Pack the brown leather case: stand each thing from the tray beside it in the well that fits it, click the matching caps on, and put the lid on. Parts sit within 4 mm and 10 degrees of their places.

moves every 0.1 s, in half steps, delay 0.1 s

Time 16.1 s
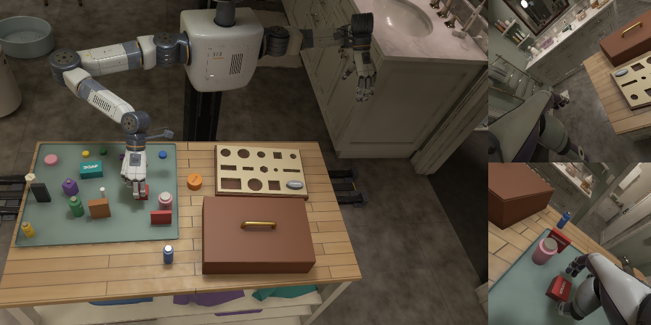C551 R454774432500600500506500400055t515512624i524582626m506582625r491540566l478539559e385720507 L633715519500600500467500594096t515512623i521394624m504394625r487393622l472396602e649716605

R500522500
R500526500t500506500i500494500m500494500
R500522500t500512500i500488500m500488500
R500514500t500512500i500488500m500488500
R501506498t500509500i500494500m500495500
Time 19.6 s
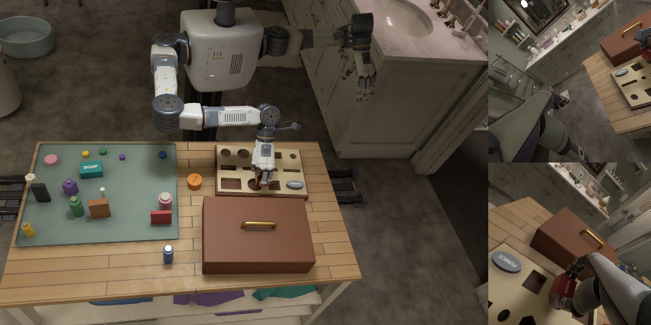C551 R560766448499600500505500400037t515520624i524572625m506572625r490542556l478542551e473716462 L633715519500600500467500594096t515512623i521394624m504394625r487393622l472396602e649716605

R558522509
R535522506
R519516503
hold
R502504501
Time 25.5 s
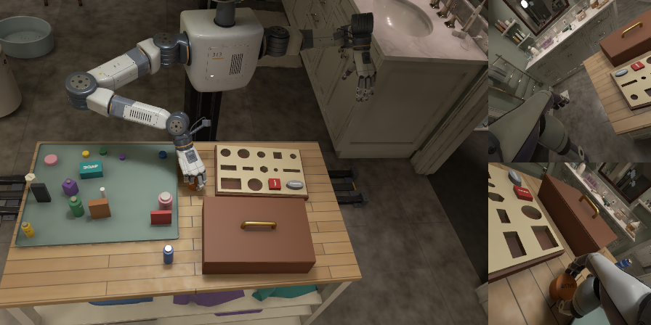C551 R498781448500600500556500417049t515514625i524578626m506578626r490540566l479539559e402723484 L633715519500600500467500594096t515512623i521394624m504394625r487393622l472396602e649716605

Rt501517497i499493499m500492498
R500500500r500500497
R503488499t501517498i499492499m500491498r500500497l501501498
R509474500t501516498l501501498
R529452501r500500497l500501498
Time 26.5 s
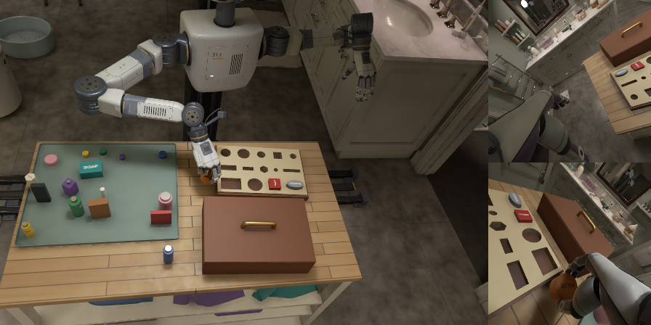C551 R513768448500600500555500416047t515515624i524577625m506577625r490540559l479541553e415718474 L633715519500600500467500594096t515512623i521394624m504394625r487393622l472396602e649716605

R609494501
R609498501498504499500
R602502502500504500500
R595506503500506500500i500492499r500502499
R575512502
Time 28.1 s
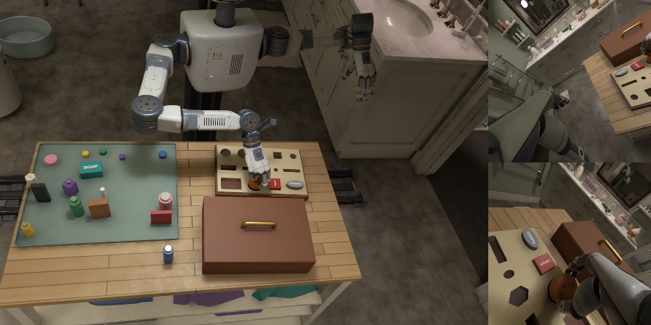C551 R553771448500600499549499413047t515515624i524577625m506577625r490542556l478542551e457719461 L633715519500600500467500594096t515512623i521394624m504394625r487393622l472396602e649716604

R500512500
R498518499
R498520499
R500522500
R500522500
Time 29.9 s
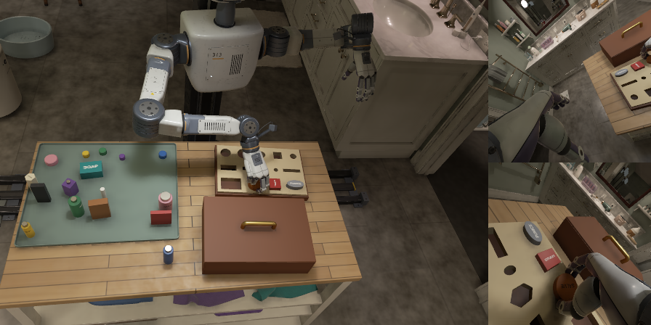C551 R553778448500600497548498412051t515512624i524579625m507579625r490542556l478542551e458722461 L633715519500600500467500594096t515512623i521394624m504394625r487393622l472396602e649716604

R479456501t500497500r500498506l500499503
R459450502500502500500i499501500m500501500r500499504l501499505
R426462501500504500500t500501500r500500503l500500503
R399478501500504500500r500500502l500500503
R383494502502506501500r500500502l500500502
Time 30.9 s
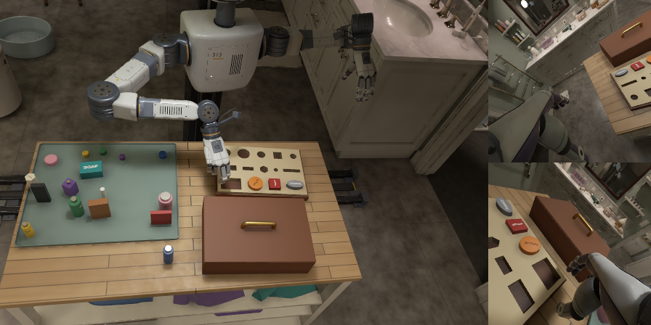C551 R515767449500600498543498410062t515509624i523585625m507585625r490540565l478540558e421718471 L633715519500600500467500594096t515512623i521394624m504394625r487393622l472396602e649716605

R381502501502506501500l501500501
R381504501502506501500
R380502503500506500500
R382502503500506500500
R380502503500506500500
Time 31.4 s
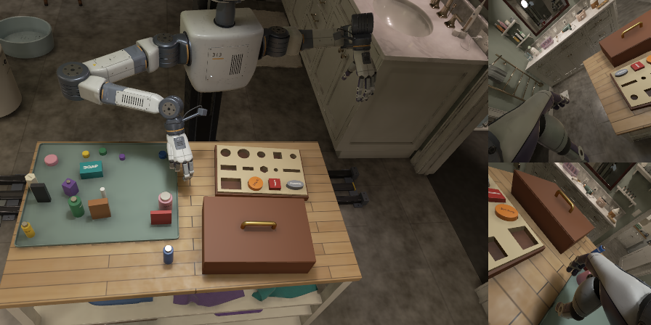C551 R485768450500600498538499407062t515509624i523585625m507585625r490540566l479539560e394719493 L633715519500600500467500594096t515512623i521394624m504394625r487393622l472396602e649716605

R381502501502506501500
R381502501502506501500
R381502501
R380502503500506500500e469508612 Le502500501
R378502502500506500500e479510604
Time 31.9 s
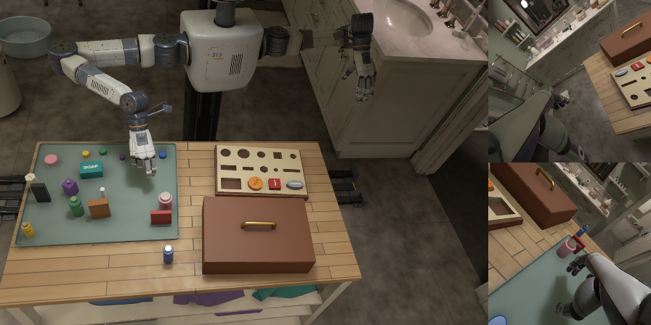C551 R455768450500600499534499406062t515509624i523585625m507585625r490540566l479539560e379720523 L633715519500600500467500594096t515512623i521394624m504394625r487393622l472396602e649716605

R381502501501506498500e486510594
R383504502502506501500e491502580
R387512502502506501500e497502568
R394518501500506500500e500504558
R412520501500504500500e501502538
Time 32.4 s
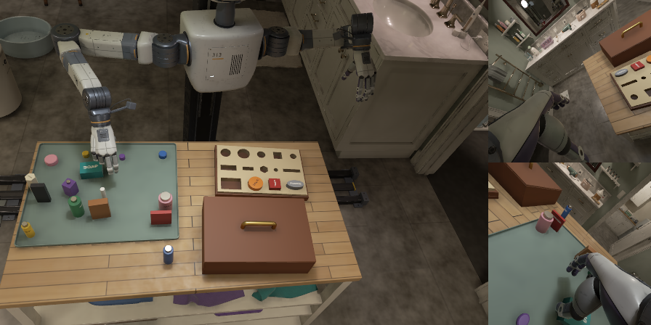C551 R425770451500600500528500404062t515509624i523585625m507585625r490540566l479539560e376721546 L633715519500600500467500594096t515512623i521394624m504394625r487393622l472396602e649716604

R429522503500504500500e502494528
R453516504e501460516 Le500502500
R473508504500502500500e504420506
R488504501e508398488
R497502496e509422482
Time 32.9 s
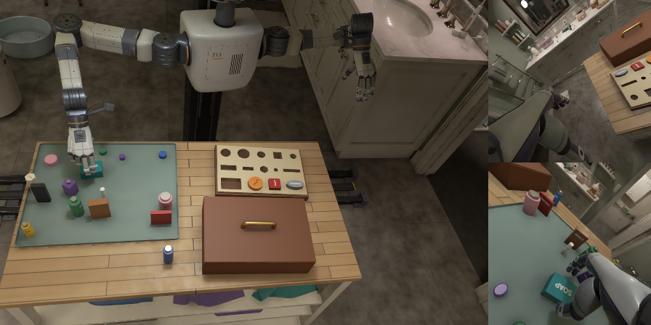C551 R409774452500600500526500403062t515509624i523585625m507585625r490540566l479539560e376714552 L633715519500600500467500594096t515512623i521394624m504394625r487393622l472396602e649716605

hold
hold
hold
hold
hold
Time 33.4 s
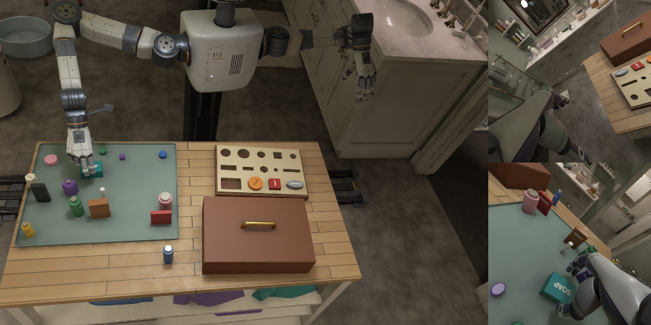C551 R408774451500600500526500403062t515509624i523585625m507585625r490540566l479539560e377704550 L633715519500600500467500594096t515512623i521394624m504394625r487393622l472396602e649716604

R500508500
R499516502502502501500
R499524502
R500526500t500506500i500494500m500494500
R500522500t500512500i500488500m500488500
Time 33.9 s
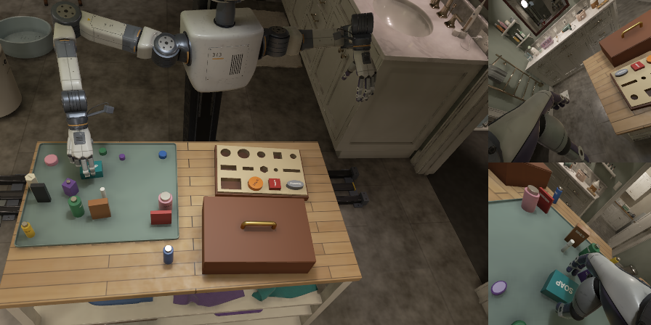C551 R408777452500600501525501403062t515509624i523585625m507585625r490540566l479539560e377704549 L633715519500600500467500594096t515512623i521394624m504394625r487393622l472396602e649716604

R500516500t500512500i500488500m500488500
Rt500501500i500499500m500499500
Rt501503499i500500499m500500499l500500499
Rt501510498i500498499m500498498r500500497l500500497
Rt501514498i499494499m499494498
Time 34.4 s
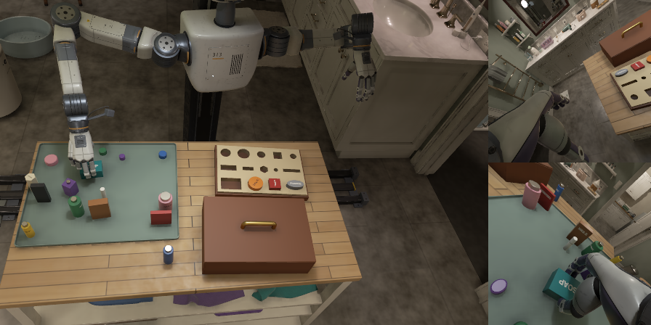C551 R408780452500600501525501403047t515516624i524578625m507578625r490540566l479539560e377704548 L633715519500600500467500594096t515512623i521394624m504394625r487393622l472396602e649716605

Rr500500497
R500498500t501514498i499491499m500491499r500500497l501501497
R503486499t501514498m500491499
R510470498r500500497
R534456499t501515497r500500497l500500498
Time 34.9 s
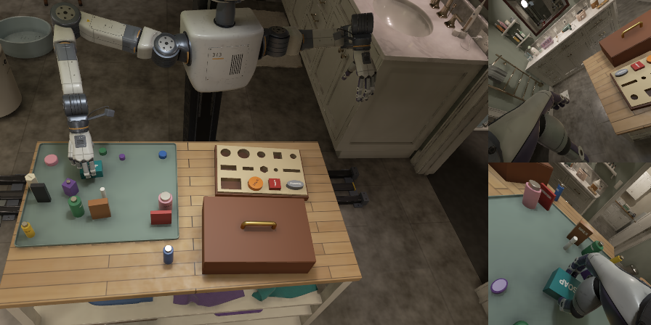C551 R408779452500600501525501403043t515518624i523576625m506576625r491540561l479540555e377704548 L633715519500600500467500594096t515512623i521394624m504394625r487393622l472396602e649716605

R564454498500502500500
R591464497500504500500i500493499r499501498l500500498
R610476495500506500500e496524451
R616484496500506500500
R621488496500506500500r500501499l500501499
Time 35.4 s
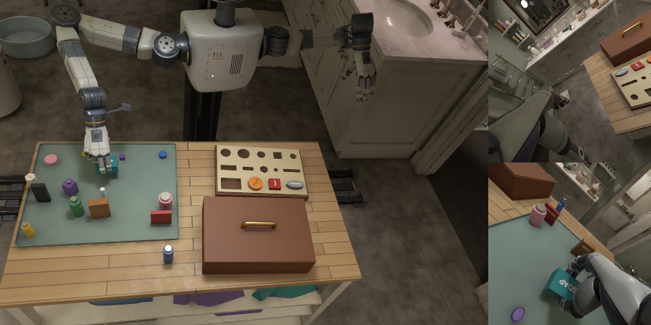C551 R425770451500600501522501403043t515518624i524576625m506576625r490540558l479540553e377706543 L633715519500600500467500594096t515512623i521394624m504394625r487393622l472396602e649716605

R620492497500506500500
R623492497
R621492496500504500500t500515497r500501499l500501499
R621492496500506500500
R621490496500506500500
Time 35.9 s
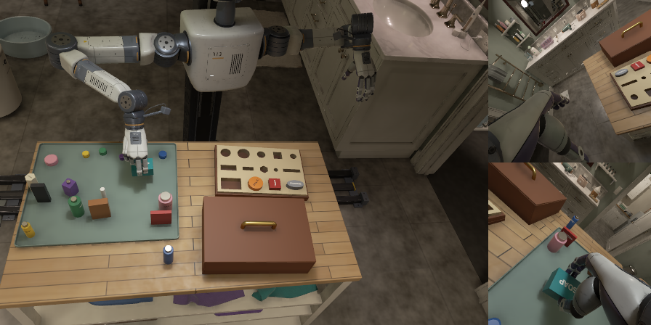C551 R456768450500600500518500402043t515518624i524576625m506576625r490541557l478541552e380717518 L633715519500600500467500594096t515512623i521394624m504394625r487393622l472396602e649716605

R621490496500506500500r499502499
R621492496500506500500
R620492497500506500500
R622492498500504500500e616532395
R620492497500504500500
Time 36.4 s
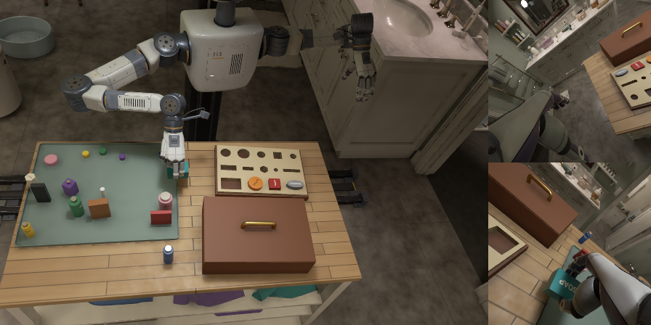C551 R486766449500600500512500401043t514518624i524576625m506576625r489543556l478542551e401732486 L633715519500600500467500594096t515512623i521394624m504394625r487393622l472396602e649716605

R621494496500506500500
R620496497500506500500
R615502497500504500500e618488447
R606504497498504499500e606468459
R587514497498504499500e583468472
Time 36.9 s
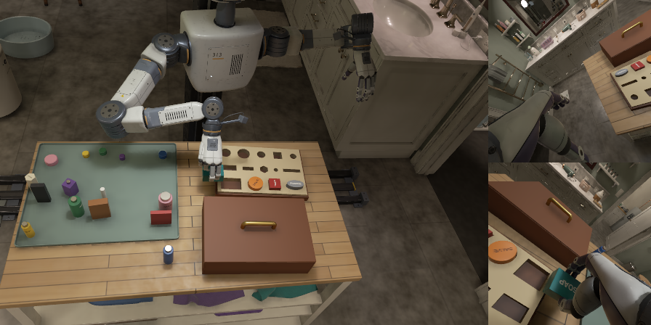C551 R516765448500600501508501400043t514518624i524576625m506576625r489543556l478542551e433735467 L633715519500600500467500594096t515512623i521394624m504394625r487393622l472396602e649716604

R564522498e564486485
R536526500500502500500
R518522500
hold
hold
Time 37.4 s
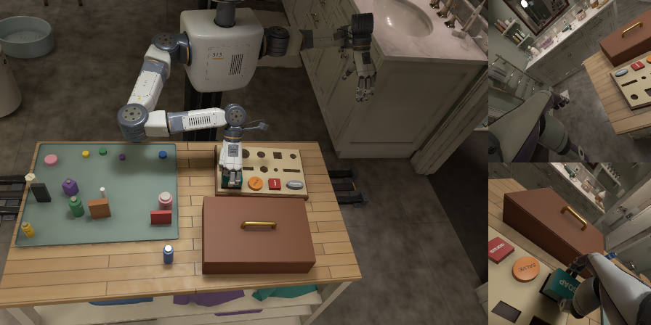C551 R531770447499600500505500400043t514518624i524576625m506576625r489543556l478542551e447732463 L633715519500600500467500594096t515512623i521394624m504394625r487393622l472396602e649716605

hold
R500502500499502502500
R500506500498504504500e508488497
R502510501t502515498e506482496
R502510501e499484497
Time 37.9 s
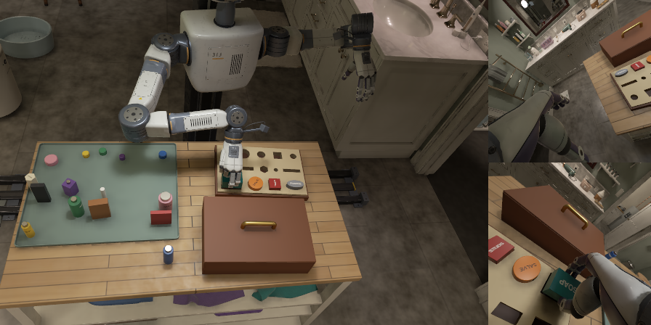C551 R531771447498600499504499400043t514518624i524576625m506576625r489543556l478542551e448731463 L633715519500600500467500594096t515512623i521394624m504394625r487393622l472396602e649716605

R499516502
R498520499
R500524500
R500522500
R500516500
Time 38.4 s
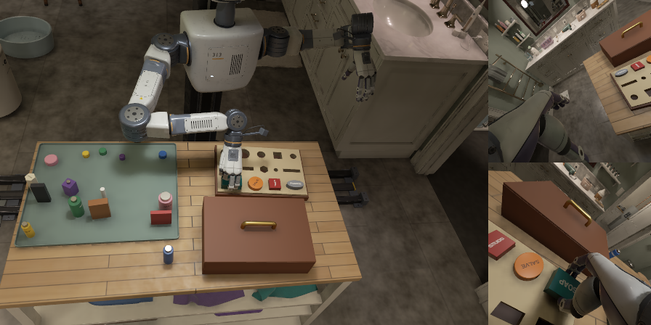C551 R531776447498600499504499400043t515518624i524576625m506576625r489543556l478542551e448731462 L633715519500600500467500594096t515512623i521394624m504394625r487393622l472396602e649716604

R500512500
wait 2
Rt500512498i499494499m500494498
R500498500t500504500i500498500m500498500
Rt500499500i500501500m500501500
R500496500t500497500i500503500m500503500
R500486500t500495500i500505500m500505500
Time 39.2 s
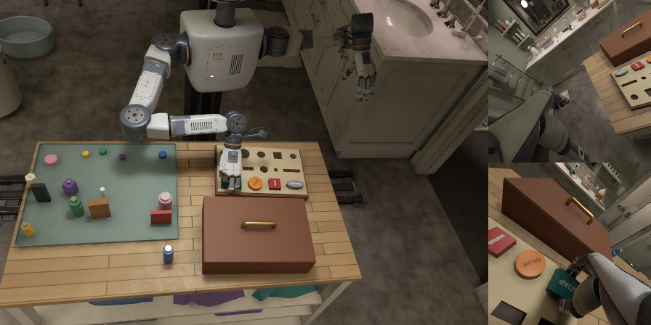C551 R531778447498600499504499400045t515516625i524576625m506576626r489543556l478542551e448732463 L633715519500600500467500594096t515512623i521394624m504394625r487393622l472396602e649716604

R497470501t500501500i500499500m500499500r500499502l500499501
R483454498m500498500l500500502
R464446495499504502500r500498506l501498505
R436454490500506500500r500499504l501499503
R410466488500508500500t500501500l501498505
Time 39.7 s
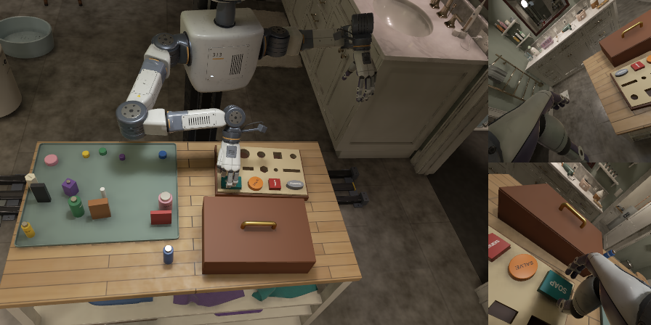C551 R528770447498600499503499400046t515516624i524577625m506577625r490542558l478541553e445727463 L634715519500600500467500594096t515512623i521394624m504394625r487393622l472396602e649716604

R394476485500510500500r501498504l500499504
R389478485500510500500
R389478485500510500500
R389478485500510500500r500500502l501500501
R389478485500510500500
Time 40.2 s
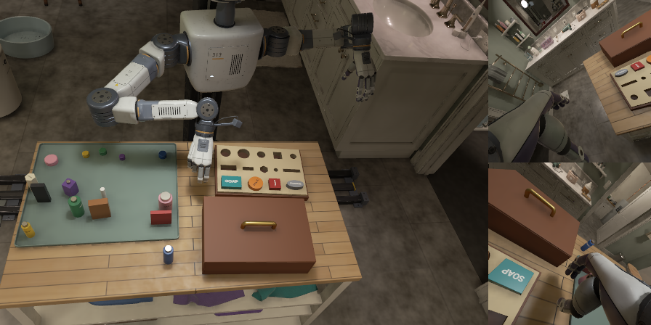C551 R502763443498600499495499400045t515517624i524577625m506577625r491539564l478539559e421724471 L633715519500600500467500594096t515512623i521394624m504394625r487393622l472396602e649716604

R389480485503510499500
R389482485503510499500
R389486485500510500500
R387494484500510500500
R387502484500510500500
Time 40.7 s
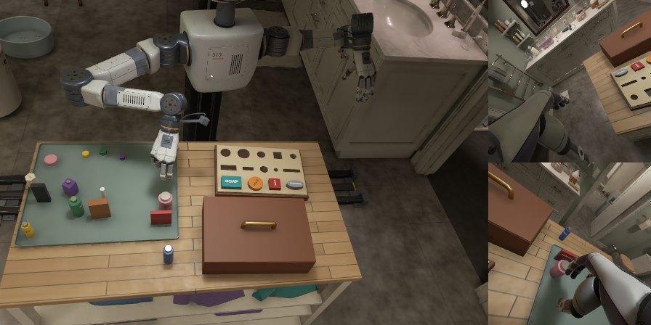C551 R474758440499600500486499401045t515517624i524577625m506577625r490540566l479539559e398721488 L633715519500600500467500594096t515512623i521394624m504394625r487393622l472396602e649716605

R387506484500510500500
R387508484500510500500
R387508484500510500500
R387508484500510500500
R386508486500510500500
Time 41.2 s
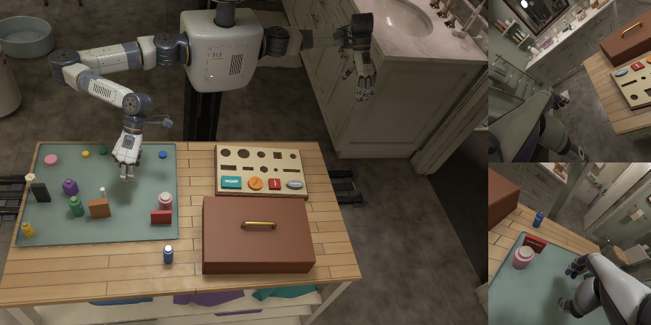C551 R446759436499600500478500403045t515517624i524577625m506577625r490540566l479539559e384720509 L633715519500600500467500594096t515512623i521394624m504394625r487393622l472396602e649716604

R388506486500510500500
R387508484500510500500
R389510485500510500500
R394514485500510500500e488496541
R403518487498510499500e490504533
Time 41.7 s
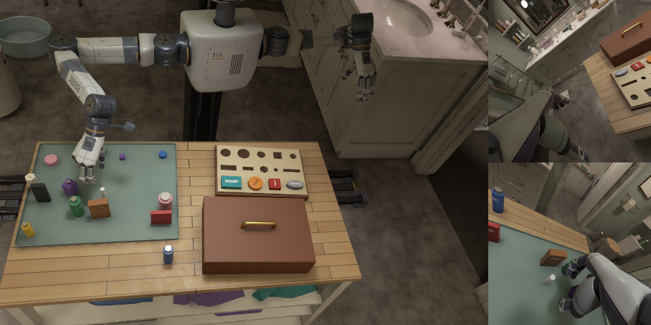C551 R417761432500600501470501405045t515517624i524577625m506577625r490540566l479539559e378717525 L633715519500600500467500594096t515512623i521394624m504394625r487393622l472396602e649716604

R422520490498508499500e495504522
R437518493500506500500e497500514
R458514495499504502500e499498506
R473508495e499498506
hold
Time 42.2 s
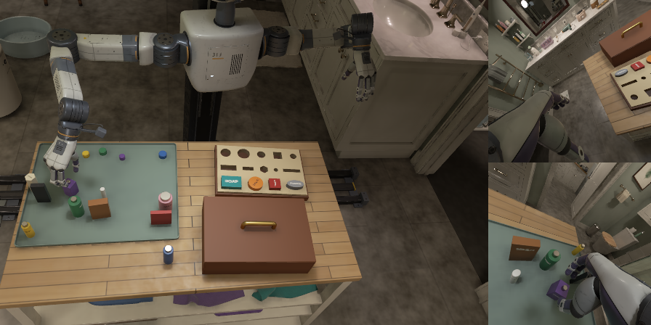C551 R398765429500600500464501407045t515517624i524577625m506577625r490540566l479539559e377717530 L633715519500600500467500594096t515512623i521394624m504394625r487393622l472396602e649716605

R496502500
R500500500
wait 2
R501512498501502498500
R501524498501504498500
R500538500
